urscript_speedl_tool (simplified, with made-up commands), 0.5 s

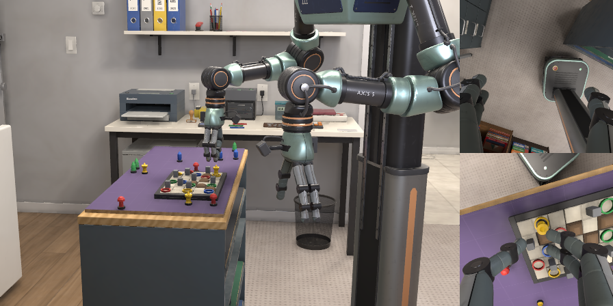R -44 376 1705, -1 100 -3, -30 -3 -95, 26, tips 0 -22 146, 12 21 147, -12 21 147. L 132 336 1087, 0 100 0, -30 0 96, 126, tips 0 75 145, 12 -74 147, -12 -74 147. Base. Camera 464, 0 21 98, 100 -1 0

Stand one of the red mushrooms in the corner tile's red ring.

right: speedl(in_tool([-0.146, -0.115, 0.022, 0.01, -0.04, 1.39]), a=5)
right: rq_move(203)
right: set_thumb([0.000, 0.000, 0.000])
right: set_index([0.000, 0.000, 0.000])
right: set_middle([0.000, 0.000, 0.000])
left: speedl(in_tool([0.001, 0.002, 0.000, 0.00, 0.00, 0.00]), a=5)
left: rq_move(0)
left: set_thumb([0.000, 0.000, 0.000])
left: set_index([0.000, 0.000, 0.000])
left: set_middle([0.000, 0.000, 0.000])
set_base([0.000, 0.000, 0.000])
